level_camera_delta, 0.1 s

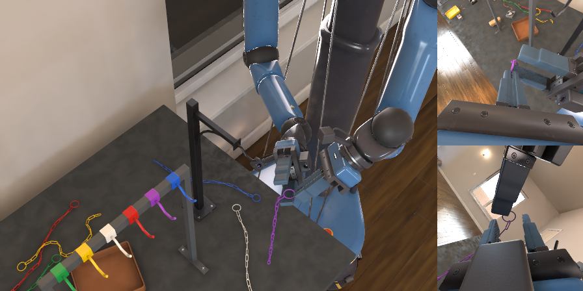R 131 933 592, -22 -31 -92, -28 -89 37, 44. L 166 923 577, -69 69 -22, 1 32 95, 1. Camera 1292, 0 80 61, 100 0 0

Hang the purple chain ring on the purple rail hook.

R500507519500500500500 L500500500500500500499
